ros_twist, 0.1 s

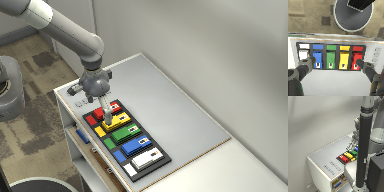R 417 -123 204, 0 0 -100, -29 96 0, 109, tips 0 -67 176, 30 124 157, 0 65 178, -30 125 157. Base. Camera 299 -1163 1248, 19 70 -69, 96 -29 -2

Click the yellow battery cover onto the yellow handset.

finished: true
